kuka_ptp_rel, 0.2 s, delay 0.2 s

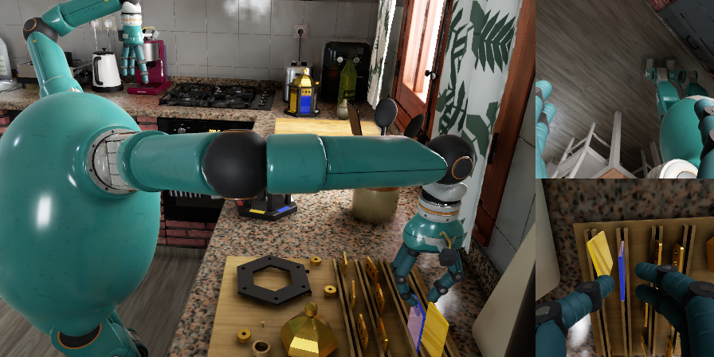R joints 98 112 -94 72 -71 86 17, 344 -677 131, 1 -1 -100, -80 60 -2, 18, tips 0 -18 145, 12 17 146, -12 17 147. L joints 41 122 11 113 -43 110 -50, 261 355 327, 0 0 -100, 0 -100 0, 126, tips 0 75 145, 12 -74 147, -12 -74 147. Torso joints 466. Base. Camera -215 -996 580, 54 74 -40, 81 -58 3

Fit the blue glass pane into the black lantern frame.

R: PTP_REL {A1 -0.82, A2 0.31, A3 -0.55, A4 1.17, A5 0.13, A6 -1.87, A7 0.47}
R: GRIP(3.5)
R: SET_thumb({thumb_x 0.0, thumb_y 7.6, thumb_z -3.0})
R: SET_index({index_x 0.0, index_y -5.3, index_z -2.0})
R: SET_middle({middle_x 0.0, middle_y -6.2, middle_z -2.9})
